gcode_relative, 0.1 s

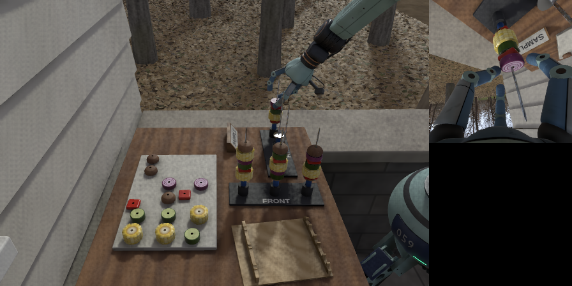R 146 -527 157, 37 -38 -85, 92 -1 40, 52, tips 0 -8 147, 48 28 146, -33 19 147. Base. Camera 724 313 656, -31 -76 -57, -92 38 -1

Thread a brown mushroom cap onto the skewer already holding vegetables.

G91 G1 X-7.4 Y6.5 Z3.1 A0.0 B0.0 C0.0 S51.9
